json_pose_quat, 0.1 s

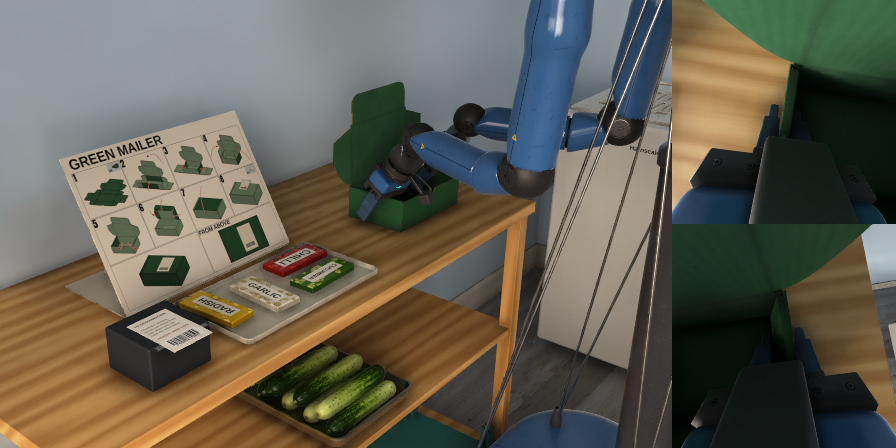R 534 -97 32, 57 -3 -82, 0 -100 4, 31. L 533 118 24, 54 8 -84, -1 -99 -10, 17. Base. Camera -524 1486 731, 59 -70 -39, -77 -64 0
{"right": {"position": [0.534, -0.097, 0.032], "rotation": [0.020, 0.954, 0.008, 0.299], "gripper": 0.031}, "left": {"position": [0.533, 0.118, 0.024], "rotation": [0.047, -0.959, 0.018, -0.279], "gripper": 0.017}, "base": [0.000, 0.000, 0.000]}

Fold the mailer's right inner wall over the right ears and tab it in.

{"right": {"position": [0.532, -0.107, 0.007], "rotation": [0.051, 0.958, 0.008, 0.284], "gripper": 0.021}, "left": {"position": [0.533, 0.120, 0.015], "rotation": [0.062, -0.956, 0.022, -0.284], "gripper": 0.010}}
